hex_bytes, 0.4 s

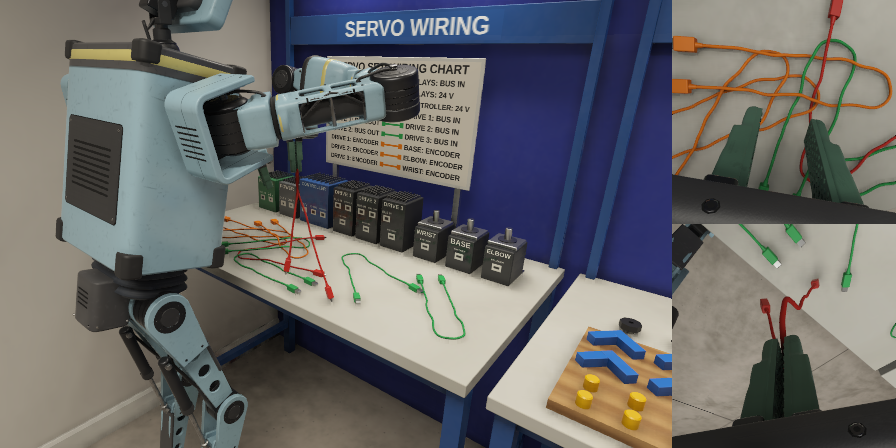R -93 250 1094, 7 96 -28, 95 2 30, 3. L -210 372 1394, 28 95 11, 37 0 -93, 34. Base. Camera 566, 1 34 94, 100 -2 0

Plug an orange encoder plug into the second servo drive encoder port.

800800800800800800FFF800800800800800800B17800800800
